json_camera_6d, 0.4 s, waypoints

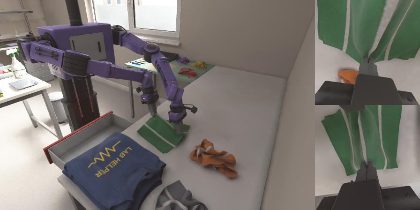R -21 44 980, 22 91 35, -59 41 -70, 6. L 116 137 918, 15 91 39, 58 -41 70, 2. Base. Camera 1416, 0 -86 -50
{"right": {"position": [-0.021, 0.044, 0.980], "rotation": [0.781, 0.055, -0.622, -0.586, 0.410, -0.699], "gripper": 0.006}, "left": {"position": [0.116, 0.137, 0.918], "rotation": [-0.797, -0.122, 0.591, 0.584, -0.405, 0.703], "gripper": 0.002}, "base": [0.000, 0.000, 0.000]}

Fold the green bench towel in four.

{"right": {"position": [-0.022, 0.044, 0.979], "rotation": [0.781, 0.054, -0.622, -0.586, 0.410, -0.699], "gripper": 0.007}, "left": {"position": [0.116, 0.138, 0.917], "rotation": [-0.797, -0.127, 0.590, 0.585, -0.404, 0.703], "gripper": 0.012}, "base": [0.000, 0.000, 0.000]}
